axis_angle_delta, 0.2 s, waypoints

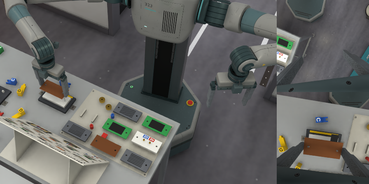R 514 -363 947, 0 0 -100, 17 99 0, 120. L 449 360 1092, 0 0 -100, -39 92 0, 128. Base. Camera 1326 264 2279, -56 -17 -81, -31 95 2

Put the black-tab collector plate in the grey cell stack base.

right position: 0.0 0.0 -0.8; rotation: 0.56 -0.68 -0.47 0.1; gripper: 11.5
left position: 0.0 0.0 0.0; rotation: -0.96 0.28 0.04 0.1
base: 0.0 0.0 0.0
